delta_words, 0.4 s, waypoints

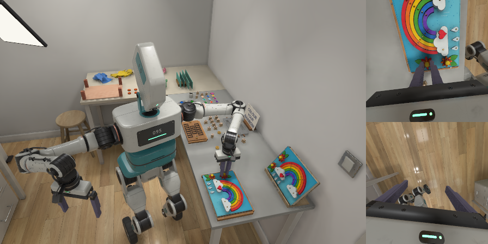R -382 832 532, 0 100 0, -99 0 16, 128. L 254 1008 893, 0 100 0, -98 0 -22, 20. Base. Camera 1064, 1 59 81, 100 -2 0

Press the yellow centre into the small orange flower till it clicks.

R right 0 L up 6 tipaway 0 B500500500
